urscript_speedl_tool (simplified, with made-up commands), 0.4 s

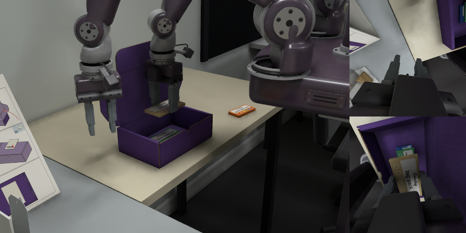R -34 423 1043, 1 100 0, -77 0 64, 55. L -170 390 833, 0 100 0, 95 0 31, 36. Base. Camera 543, -1 40 92, 100 1 0

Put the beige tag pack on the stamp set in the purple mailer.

right: speedl(in_tool([0.004, 0.001, 0.108, 0.00, 0.00, 0.01]), a=5)
right: rq_move(133)
left: speedl(in_tool([0.000, -0.001, 0.000, 0.00, 0.00, 0.00]), a=5)
left: rq_move(158)
set_base([0.000, 0.000, 0.000])
